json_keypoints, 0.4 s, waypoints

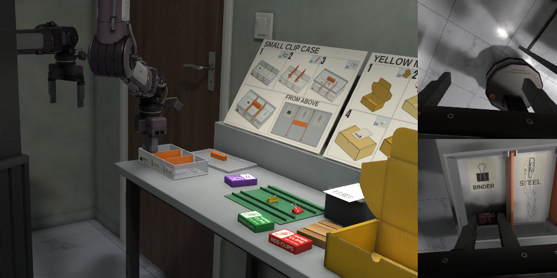R 376 -97 825, -1 0 -100, -42 -91 0, 30. L 432 280 932, 0 0 -100, 0 -100 0, 110. Base. Camera -912 -1031 1274, 84 48 -24, 50 -86 4
{"right": {"points": [376.9, -97.1, 944.8, 386.8, -74.2, 824.8, 365.6, -119.4, 824.8]}, "left": {"points": [431.8, 279.7, 1051.7, 431.5, 214.6, 931.7, 431.5, 344.6, 931.6]}, "base": [0.0, 0.0, 0.000]}

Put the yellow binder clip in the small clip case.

{"right": {"points": [374.0, -107.0, 1007.7, 386.7, -82.7, 887.8, 361.8, -130.6, 887.7]}, "left": {"points": [432.0, 279.6, 1051.6, 431.8, 214.6, 931.6, 431.8, 344.6, 931.6]}, "base": [-0.1, -0.1, 0.000]}
